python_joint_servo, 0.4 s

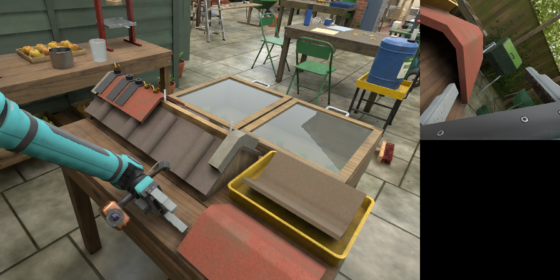R joints 0 5 133 94 -90 68, 545 -223 82, -6 -100 -4, -34 -2 94, 110. Base. Camera 216 -544 618, 68 49 -55, 62 -78 6
arm.servo_j([0.001, 0.079, 2.322, 1.646, -1.579, 1.183])
arm.gripper.move(0.110)
base.move(0.000, 0.000, 0.000)

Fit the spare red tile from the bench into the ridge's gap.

arm.servo_j([0.140, 0.096, 2.328, 1.546, -1.481, 1.204])
